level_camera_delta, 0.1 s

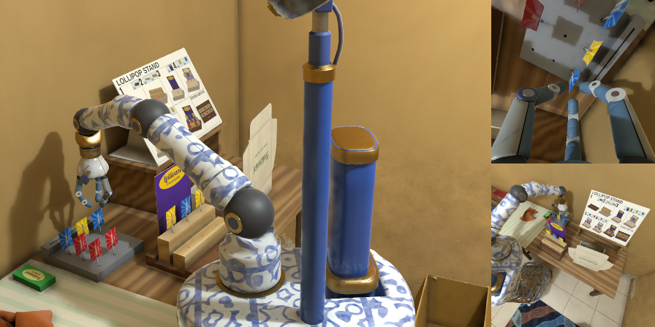R -442 899 1647, 0 100 0, -86 0 52, 25, tips 0 -21 147, 17 10 146, -18 10 147. Base. Camera 1038, 0 43 90, 100 0 0

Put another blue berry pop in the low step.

R499503500500500499501t500500501i500500500m500500500 B500500500
